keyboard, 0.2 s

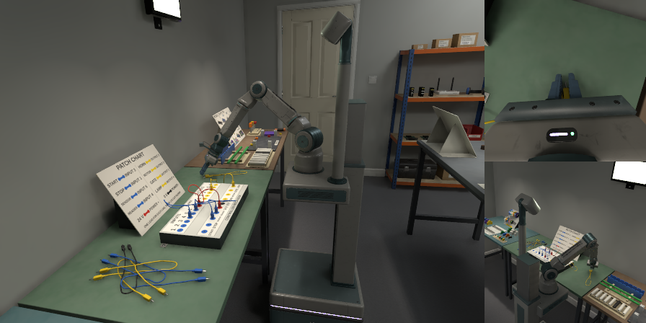R -265 606 1609, -56 82 -11, -19 0 98, 13. Base. Camera 639, -1 32 95, 100 5 0

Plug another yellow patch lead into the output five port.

> f4
